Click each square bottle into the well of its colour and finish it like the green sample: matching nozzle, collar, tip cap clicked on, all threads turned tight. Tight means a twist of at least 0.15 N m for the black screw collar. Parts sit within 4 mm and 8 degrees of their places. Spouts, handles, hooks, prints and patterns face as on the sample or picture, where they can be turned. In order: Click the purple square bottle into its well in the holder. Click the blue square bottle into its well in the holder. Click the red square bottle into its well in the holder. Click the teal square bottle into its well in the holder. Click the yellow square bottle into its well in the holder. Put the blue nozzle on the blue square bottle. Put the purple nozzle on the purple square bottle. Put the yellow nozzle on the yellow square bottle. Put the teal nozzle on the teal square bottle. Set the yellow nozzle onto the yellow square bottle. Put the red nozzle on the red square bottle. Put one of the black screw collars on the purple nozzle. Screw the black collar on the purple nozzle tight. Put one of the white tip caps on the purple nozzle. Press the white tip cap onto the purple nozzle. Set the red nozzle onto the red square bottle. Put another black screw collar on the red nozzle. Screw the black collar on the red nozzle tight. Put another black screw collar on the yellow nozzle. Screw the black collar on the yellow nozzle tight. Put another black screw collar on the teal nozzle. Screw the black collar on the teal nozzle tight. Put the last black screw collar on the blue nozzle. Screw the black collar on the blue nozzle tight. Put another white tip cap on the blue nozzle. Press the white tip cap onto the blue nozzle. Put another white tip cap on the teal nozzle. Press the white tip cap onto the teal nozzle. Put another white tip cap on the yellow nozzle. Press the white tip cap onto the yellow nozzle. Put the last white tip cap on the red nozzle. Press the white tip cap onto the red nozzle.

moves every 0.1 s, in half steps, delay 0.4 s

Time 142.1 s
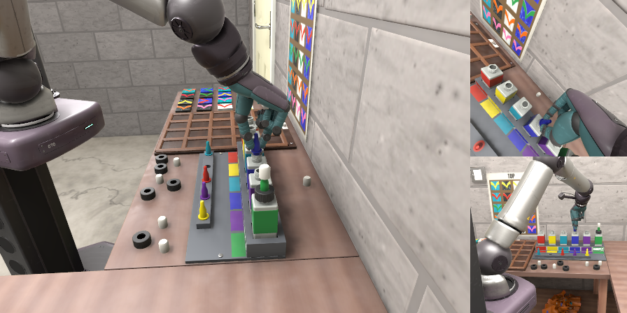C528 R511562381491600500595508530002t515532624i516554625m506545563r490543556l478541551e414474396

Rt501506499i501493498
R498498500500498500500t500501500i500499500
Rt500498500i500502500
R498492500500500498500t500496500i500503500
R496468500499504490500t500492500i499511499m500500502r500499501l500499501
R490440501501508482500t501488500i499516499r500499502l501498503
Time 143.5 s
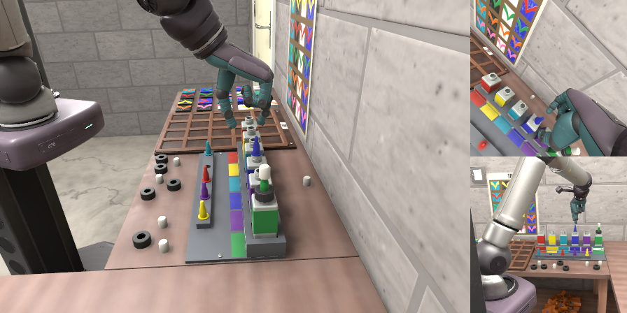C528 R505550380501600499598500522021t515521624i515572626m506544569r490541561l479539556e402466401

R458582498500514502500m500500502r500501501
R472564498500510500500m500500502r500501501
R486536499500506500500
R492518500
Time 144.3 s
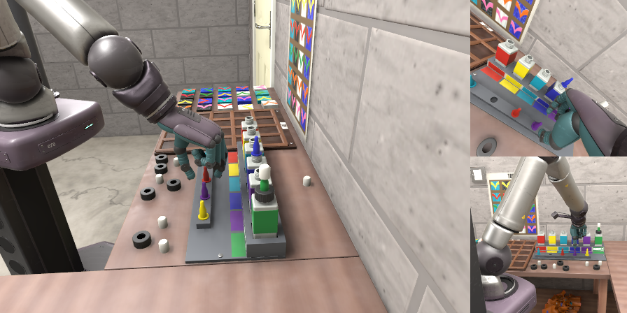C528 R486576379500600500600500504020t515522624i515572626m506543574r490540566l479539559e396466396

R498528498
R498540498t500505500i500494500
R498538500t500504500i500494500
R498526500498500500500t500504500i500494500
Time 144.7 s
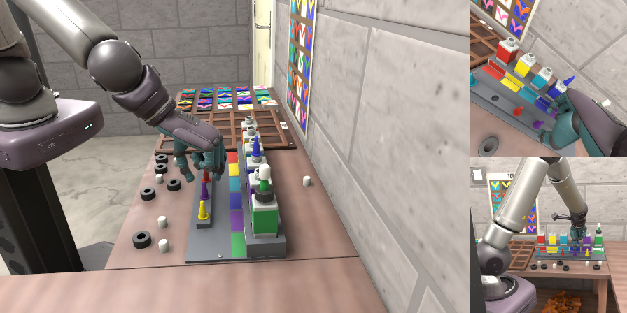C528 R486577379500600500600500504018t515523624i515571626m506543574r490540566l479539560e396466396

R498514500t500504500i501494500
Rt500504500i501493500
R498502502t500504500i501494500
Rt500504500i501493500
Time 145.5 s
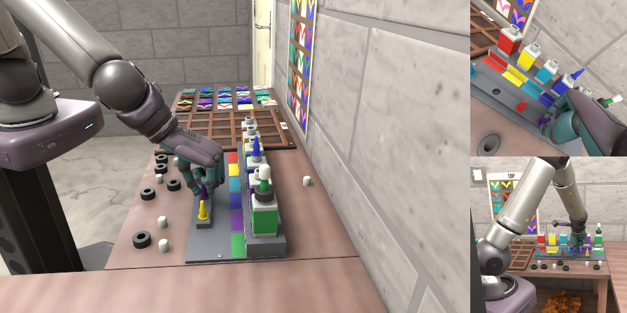C528 R486584379500600499600500504002t515533625i516557627m506544574r490540566l479539560e398470391

Rm500500497r500500497l501500497
Rm500500497r500500497
R498494500t502510497m500500497l501501498
R502466498m500500497r500500497l500501498
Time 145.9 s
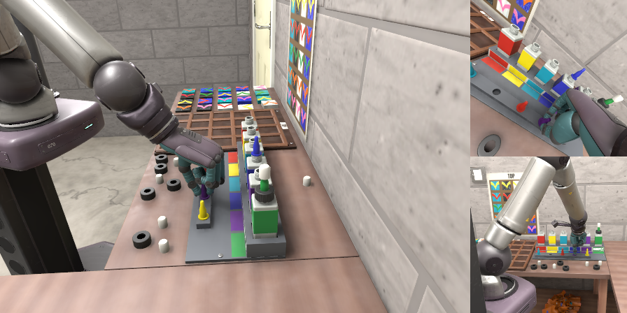C528 R486585379500600499600500504001t515534624i516556626m506544572r490540563l479539557e398470391

R508434496e495470550
R527406484500500500500m500500497r500501497l500500498
R547398475
R568402464t501511497m500500497l500501498
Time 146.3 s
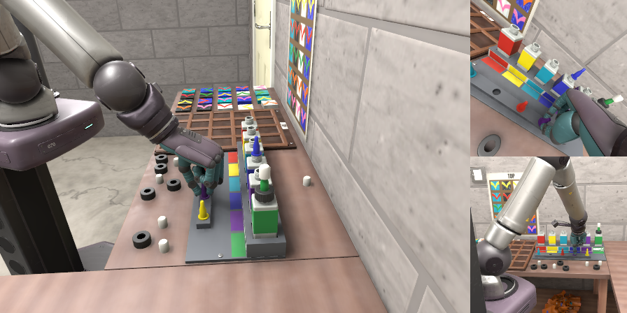C528 R486584379500600499600500504001t515534624i516556626m506544569r490540561l479540555e398470391

R580410457
R588422453m500501498r500501499
R588440453
R574470460
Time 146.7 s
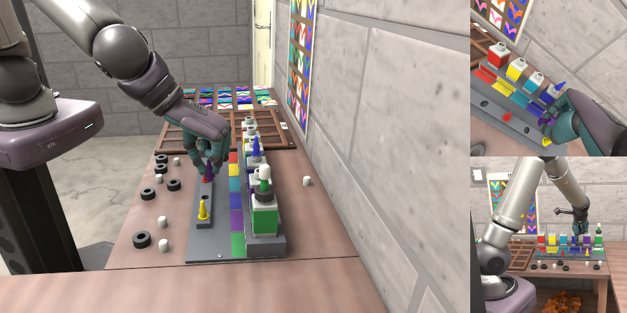C528 R491570376500600499600500504001t515533624i516555626m507544566r490541558l479540553e398465400

R552498471m500500499r499501499l500501499
R527510484
hold
hold
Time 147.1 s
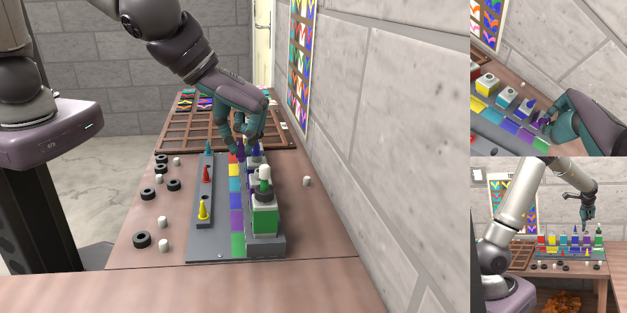C528 R506557368500600500600500504001t515533624i516555626m507545563r490542557l478541551e406468401

hold
R500506498
R500512498
R500516498
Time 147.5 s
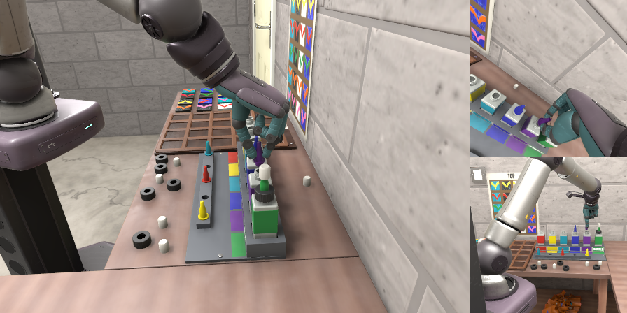C528 R511558365500600499600500504001t515533624i516555626m507545563r490542556l478542551e411472398

R500516498
R498514500
R498514500
R498510500
hold
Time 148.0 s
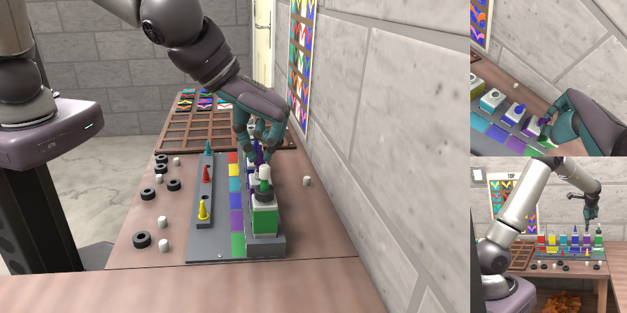C528 R512560365500600499600500504001t515533624i516555626m507545563r490542556l478542551e412473397

hold
hold
Rt501506498i501494498
R498498502500498500500t500499500i500499500
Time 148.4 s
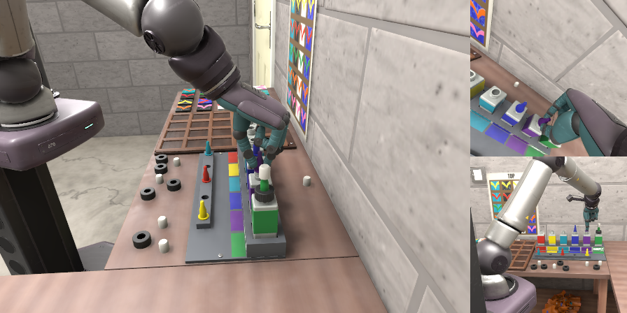C528 R512562365500600499600500504001t515533624i516555626m507545563r490542556l478542551e412473396

Rt500498500i500502500
R498494500500500500500t500496500i499504500
R496470500t500490500i499513499m500500502r500499502l500499501
R492442500t500488500i499515499m500497504r501497503l501497503
R474422501t500494500i499511500m500499507r500499506l501497505
R452426501i500504500m500500506r500499504
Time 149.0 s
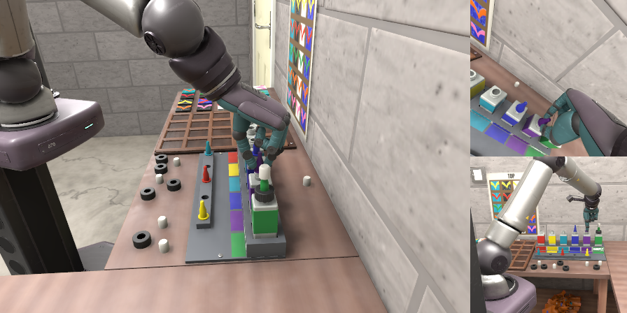C528 R512562365500600500600500504005t515531624i516557626m507545563r490542556l478542551e412473396

R428472498m500501506l500500505
R416524497m500500505r500500502
R416570497m500500502r500500502
R424590496m500500502r500500502l501500502
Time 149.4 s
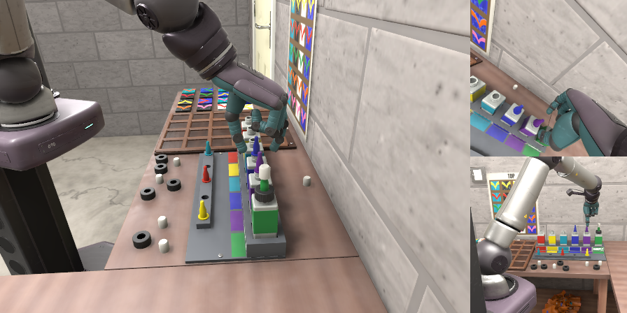C528 R510553365500600499600500504021t515521624i515571625m507543568r490540561l479539555e410471399

R434596500r500500502
R444596499r500500502
R458582500r500500502
R472564500
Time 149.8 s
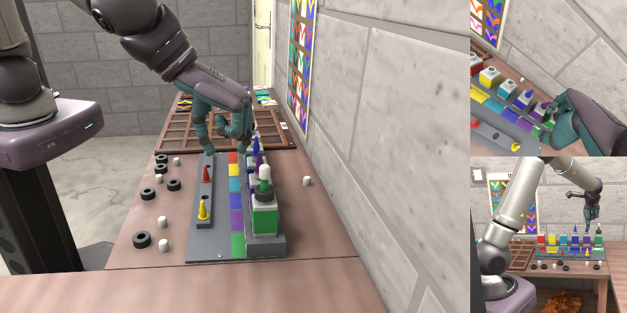C528 R496557365500600499600500504020t515522624i515571625m507543573r490540563l478539559e401466400

R486538501
hold
hold
R498498500
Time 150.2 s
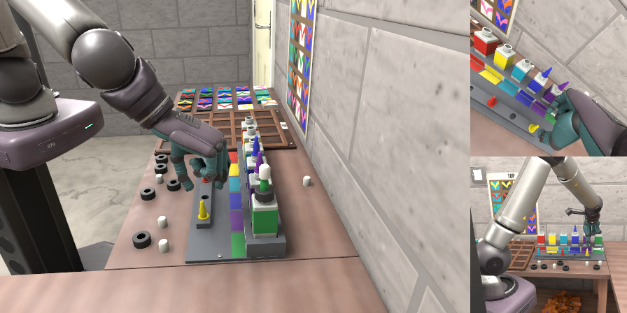C528 R487574364500600499600500504020t515522624i515571625m507543574r490540566l479539560e398469393

hold
R498500500t500505500i500496500
R498514500
R498528500i500496500
R498538500t500504500i500496500
R498538500t500504500i500496500
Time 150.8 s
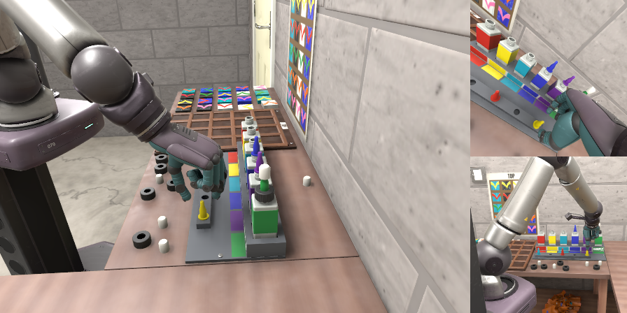C528 R486577364500600499600500504020t515522624i515571625m507543574r490540566l479539560e398469391

R498526500t500504500i500496500
R498516500t500504500i500495500
Rt500504500i500495500
Rt500504500i501495500
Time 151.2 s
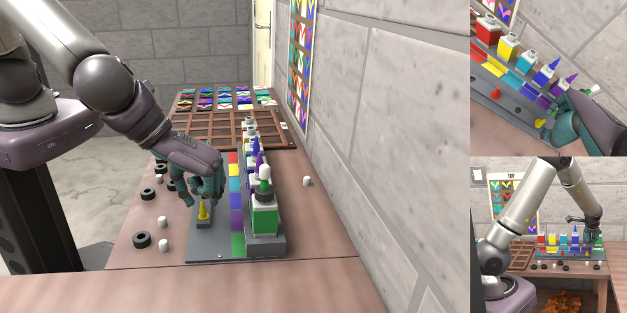C528 R486581364500600500600500504011t515528624i515566625m507543574r490540566l479539560e399472388

R498500500t500504500i501495500
Rt500504500i501495500
R498502500t500503499i500496499m499500499
Rt500507498i501493497m500500497r500501498l500500498
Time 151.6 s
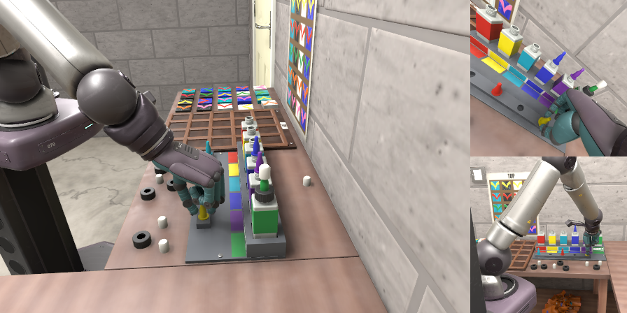C528 R486584364500600500600500504005t515532624i515561625m507543575r490540566l479539560e399473387

Rt501511496i502489495r500500497
Ri502490496m500500497r500500497l501500497
Rt501512496i501489496m500500497r500500497
Rm500500497r500500497l501501497
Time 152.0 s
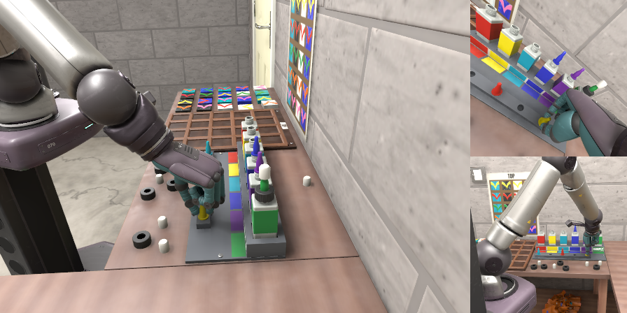C528 R486584364500600499600500504001t515534625i516558626m506543574r490540566l479539560e399473387

Ri502489497m500500497r500500497
Rt501508498i501492498m500500497r500500497l500500498
Rt501504499i501495499m500500497l500500498
R500484504t501506498i501493498m500500497r500501498
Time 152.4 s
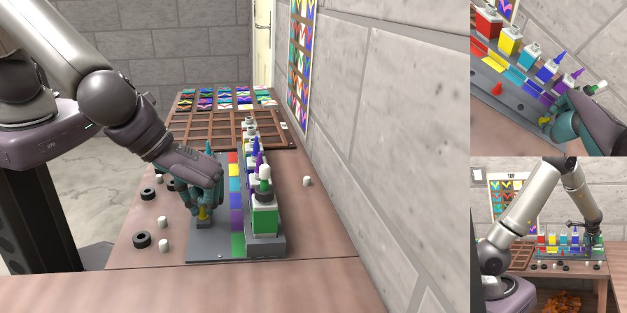C528 R486585364500600499600500504000t515535624i516557625m506544571r490540563l479539557e399473386

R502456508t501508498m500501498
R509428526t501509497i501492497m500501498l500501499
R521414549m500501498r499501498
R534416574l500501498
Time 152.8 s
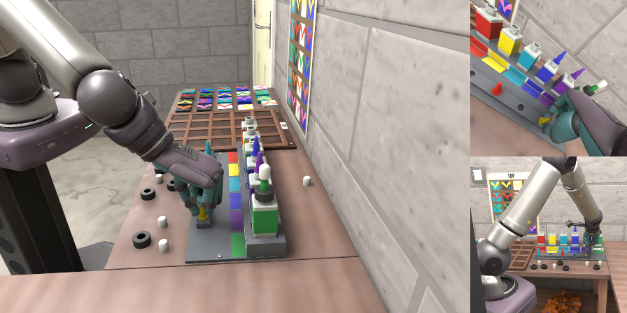C528 R486585364500600499600500504001t515535624i516558626m507544567r490540559l479540554e399473386

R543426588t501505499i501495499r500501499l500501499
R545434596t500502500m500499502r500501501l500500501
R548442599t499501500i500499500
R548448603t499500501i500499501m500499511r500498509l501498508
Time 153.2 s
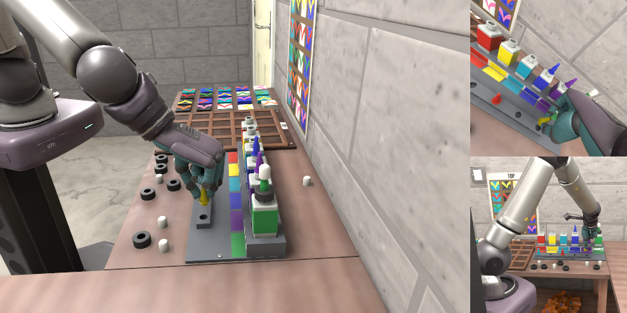C528 R488575367500600499600500504001t515535624i516558625m507545564r490541558l479541553e398468394

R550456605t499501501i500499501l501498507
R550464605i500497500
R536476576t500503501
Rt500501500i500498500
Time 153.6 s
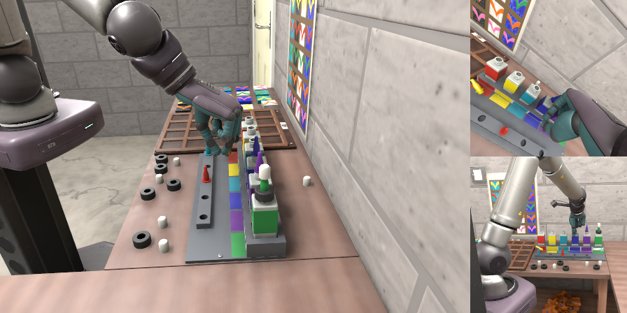C528 R496563383500600499600500504000t516539623i517553624m507544565r490542558l478541553e400463406

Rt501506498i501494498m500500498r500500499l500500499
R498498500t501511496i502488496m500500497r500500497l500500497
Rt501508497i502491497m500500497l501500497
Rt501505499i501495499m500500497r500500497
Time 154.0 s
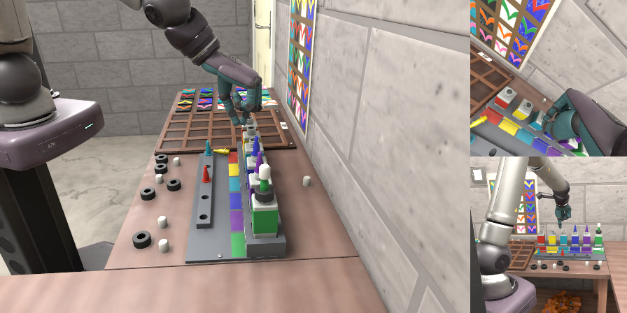C528 R504557400500600499600500504000t515539625i517552625m507544575r490540566l479539560e403461416

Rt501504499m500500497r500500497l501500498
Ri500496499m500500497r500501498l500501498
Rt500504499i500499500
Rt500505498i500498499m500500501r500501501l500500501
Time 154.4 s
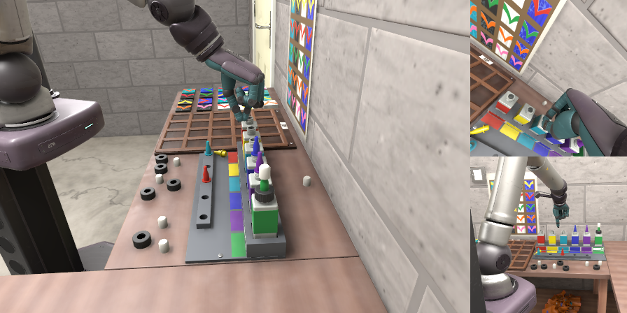C528 R505557402500600499600500504000t515540624i517551625m507544572r490540563l479539557e403461417

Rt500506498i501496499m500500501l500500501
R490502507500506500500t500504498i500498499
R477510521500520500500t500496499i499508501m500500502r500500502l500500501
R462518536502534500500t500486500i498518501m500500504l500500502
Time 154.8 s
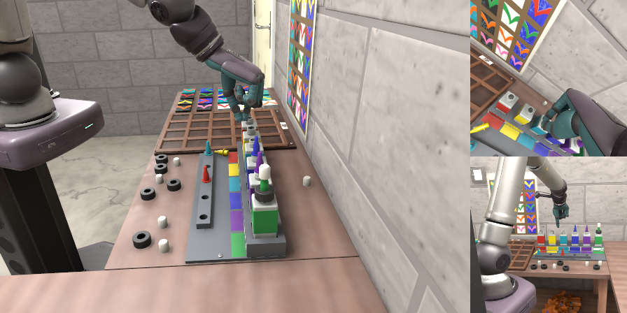C528 R505557402500600499600500504000t515539625i517551626m507544568r490541561l479540555e403461417

R455526547500544500500t500483500i498525501m500500504r500500502
R453532547500546500500i499516499r500500502l500500502
R455536547500546500500
R454538545500546500500r500500502e495498584
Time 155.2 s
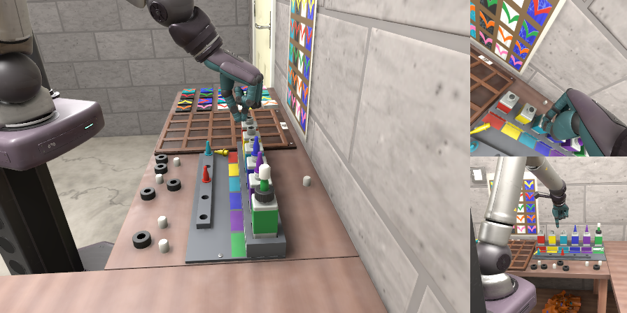C528 R504557403500600500600500500000t515538624i517550625m507544570r490541562l479540556e403461418

R455540547500546500500r500499501e499502586
R455542547500546500500t501500500l501499501e501508590
R457542546500546500500e506514600
R460542542500544498500t500501500e506520602
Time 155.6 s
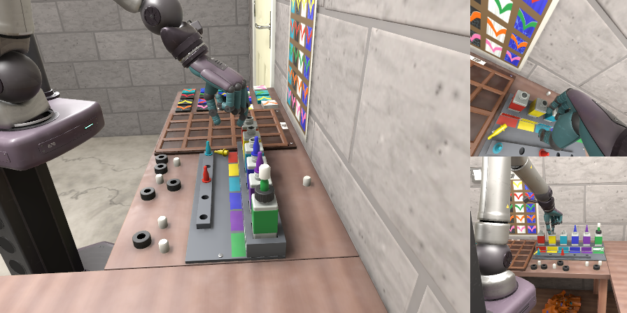C528 R496564412500600500596500471021t515522624i515572626m507544574r490541565l478540559e400458435

R464540536500542498500i500499499
R471534528500534498500
R483520515500522500500
hold
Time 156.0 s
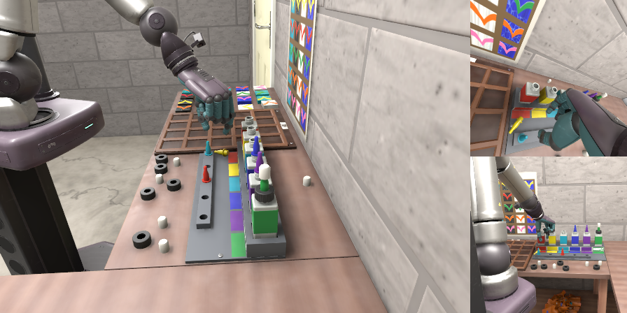C528 R488571420499600500585501447021t515521624i515572626m507544574r490540566l479539560e401460451

hold
hold
R496516500t500504500i500497500
R496530500498498500500
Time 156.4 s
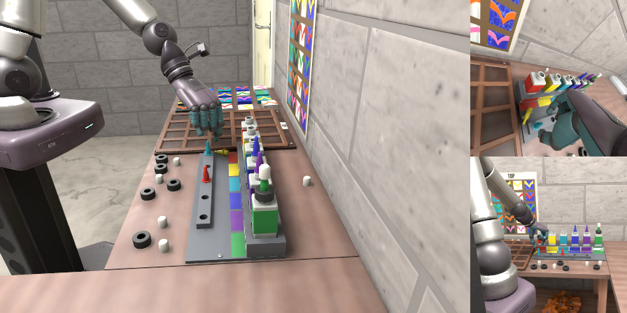C528 R484576424500600500574500433020t515522624i515571625m507544574r490540566l479539560e402463461

R496542498t500504500
R498538498t500504500i500497500
R498528498t500504500
Rt500504500i500497500
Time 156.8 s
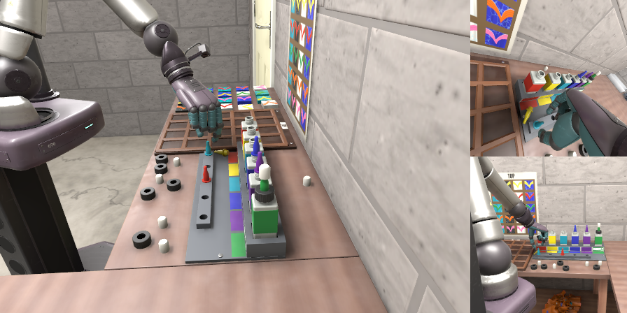C528 R484577424500600500573500432019t515523624i515570625m507544574r490540566l479539560e402463462

R498506500t500504500i500497500
Rt500503500
Rt500503500i500497500
R498500498t500504500i500497500
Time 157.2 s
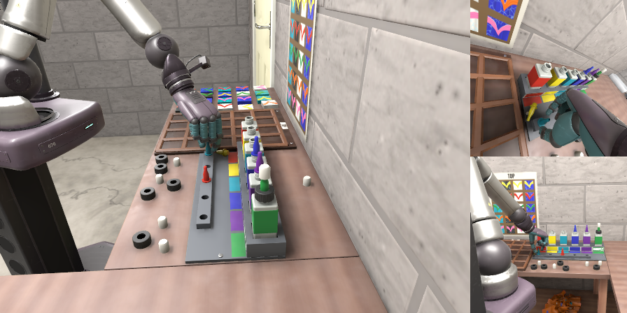C528 R484584424500600499574500432011t515529624i515566625m507544574r490540566l479539560e408467466

Ri500497500
Rt500504500i500497500
R498500500t500504500i500497500
Rt500499500i500496500
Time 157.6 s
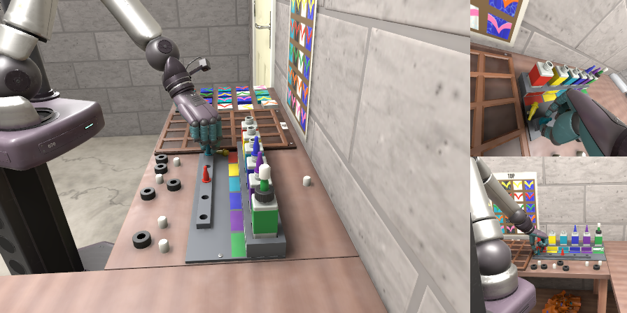C528 R484585424500600499574500432006t515532624i516564625m507544574r490540566l479539560e408468467

Rt500502499i500499499
Rt501507497i501495498m500500499r500501499l500500499
Rt501512496i501492497m500500497r500500497l500500497
R498494498i502491497l501500497
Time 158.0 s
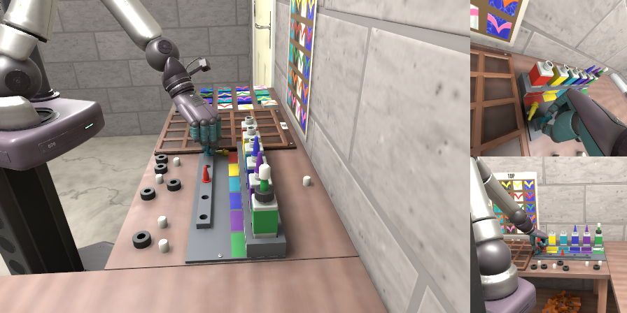C528 R484585424500600499574500432001t515536625i516560625m507544574r490540566l479539560e408468467

R500468496500498500500m500500497r500500497
R505438490500494500500m500500497r500500497l501500497
R521414473500490500500i501491497m500500497
R538408456502486500500m500500497r499500497l500500498
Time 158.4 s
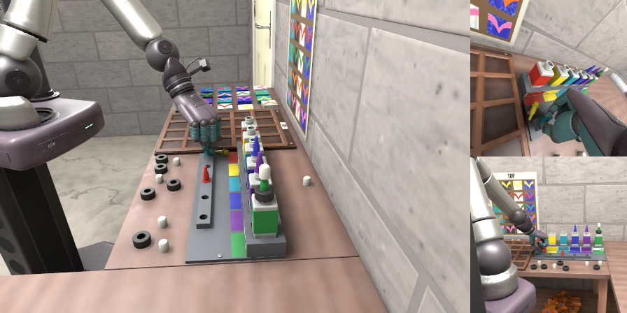C528 R484585424500600499574500432000t515537624i516560625m507544572r491540564l479539558e408468467

R555412437500484500500m500500497r499500497l500500498
R564420428500482500500
R568430422500480500500m500500497r500501498l500501498
R572438420500480500500
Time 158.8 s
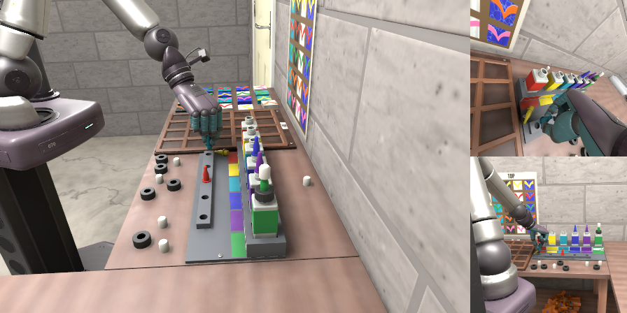C528 R485577423500600499575500434000t515537624i516559625m507544569r491540561l480539555e403463460

R572450418500482498500
R570464420500482498500m500501498r500501499l500501499
R554486435500486498500
R537506454500490498500
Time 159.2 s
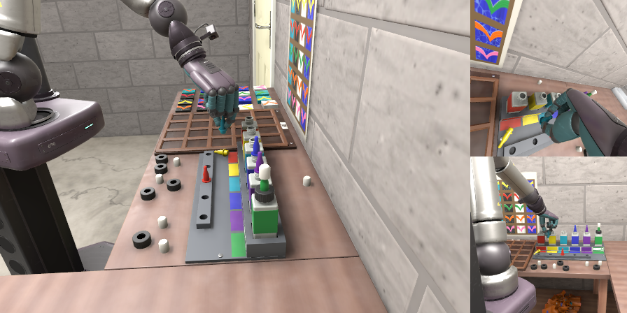C528 R495563412499600500582500442000t515537624i516559625m507544565r490540558l479539553e402460445

R517512477r500501499l500501499
R505508490500498500500
hold
Rr499501500
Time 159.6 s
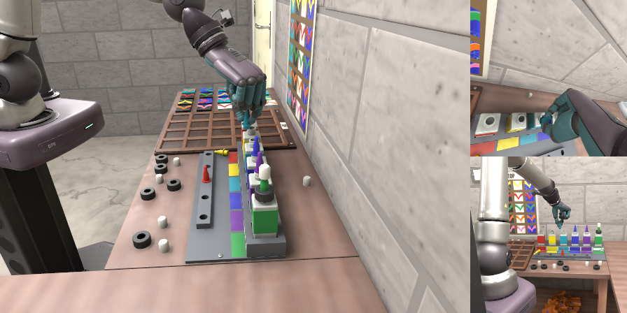C528 R508556398500600499587500451000t515537624i516559625m507545563r490541557l478541551e409461434

hold
R498500500500500498500
R494508500498500492500
R492514500495500488500
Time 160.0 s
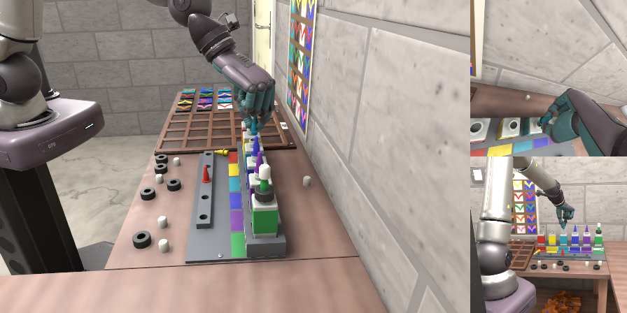C528 R510558395500600500588500453000t515537624i516559625m507545562r490542556l478542551e412463432

R490518501495500488500
R494516500
R496516498
R498514500
R498510500
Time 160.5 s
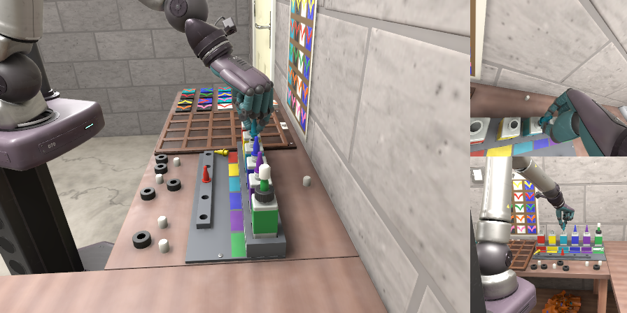C528 R510560395504600498588496453000t515537624i516559625m507545562r490543556l478542551e411463432

hold
hold
hold
R498498500500498500500t502507498i501493498
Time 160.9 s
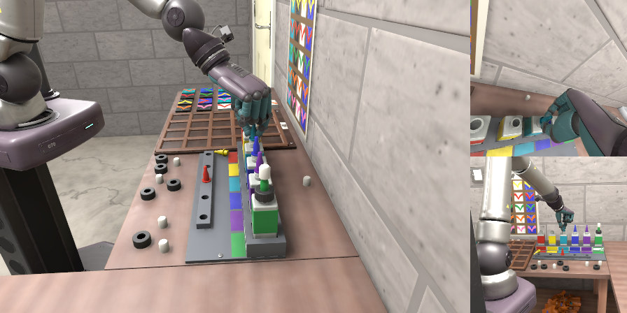C528 R510563395506600497588493453000t515537624i516559625m507545562r490543556l478542551e412463433

Rt500502499i500498499
Rt500499500i500501500
R498494498500500502500t500497500i500503500
R498476498500494508500t500497500i500503500
R498454500501484514500
R496440504497472514500t500496500m500499504r500499502l500499503
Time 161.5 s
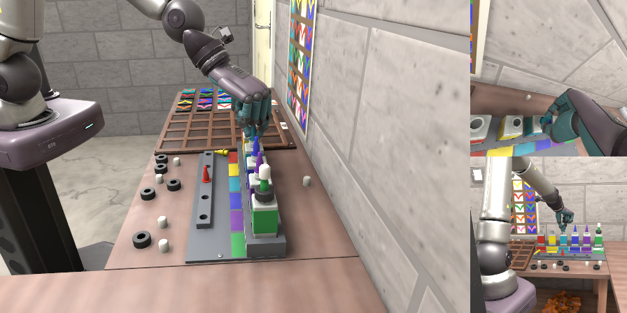C528 R510563396506600497589494454001t515536624i516560625m507545562r490543556l478542551e412463433

R491436513493462510500t500496500m500498507r500498506
R483448525488456505500i499501501m499499508r500500505l501498506
R478460535486454503500t500498501r500499503l501499503
R473484546486456501500m500500505r500500502
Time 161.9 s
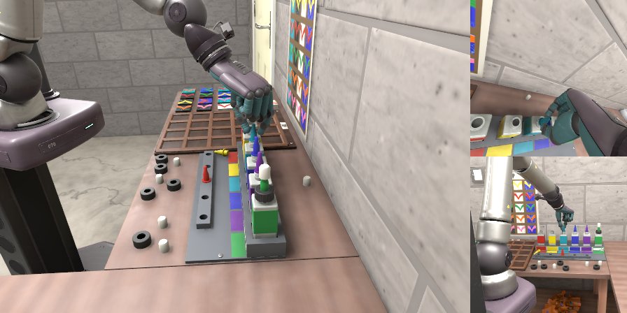C528 R509559396501600497591498459006t515533624i516563625m507545563r490543556l478542551e410462430

R471502550486456501500m500500502r500500502l500500502
R469520550488456501500m500500502r500500502
R471530548488454501500m500500501r500500502
R470536544488456499500r500500502l500500502
